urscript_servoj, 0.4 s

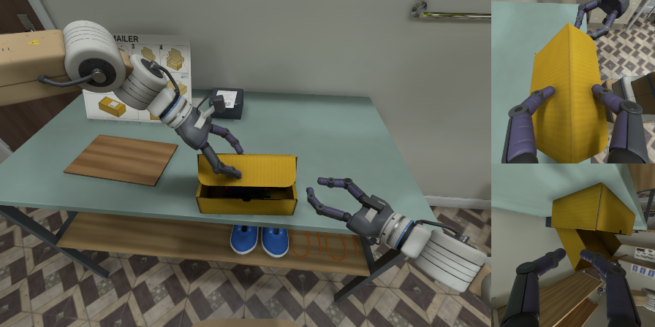R joints 56 66 -109 133 36 -21 -48, 402 -164 118, 75 62 -23, -65 76 -7, 22, tips 0 -20 146, 0 19 147. L joints 103 24 -101 87 -44 28 165, 442 18 165, -5 -67 -74, -100 3 4, 59, tips 0 38 146, 0 -37 147. Torso joints 451. Base. Head 0 47. Camera 105 -1 519, 68 0 -73, 0 -100 0
servoj([0.9766, 1.1470, -1.9110, 2.3293, 0.6325, -0.3650, -0.8321]) # right
rq_move(211) # right
set_thumb([0.000, -0.020, 0.146]) # right
set_index([0.000, 0.019, 0.147]) # right
servoj([1.7902, 0.4163, -1.7550, 1.5145, -0.7690, 0.4928, 2.8881]) # left
rq_move(136) # left
set_thumb([0.000, 0.038, 0.146]) # left
set_index([0.000, -0.037, 0.147]) # left
set_torso([0.451])
set_base([0.000, 0.000, 0.0000])
set_head([-0.0005, 0.8216])

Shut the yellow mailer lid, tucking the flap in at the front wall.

servoj([1.4493, 1.1769, -1.8307, 2.1123, -0.2024, 0.0069, -0.4065]) # right
rq_move(209) # right
set_index([0.000, 0.020, 0.147]) # right
servoj([1.7903, 0.4175, -1.7543, 1.5179, -0.7686, 0.4897, 2.8894]) # left
rq_move(137) # left
set_thumb([0.000, 0.038, 0.145]) # left
set_index([0.000, -0.038, 0.147]) # left
set_base([0.000, 0.000, -0.0004])
set_head([0.0006, 0.8213])
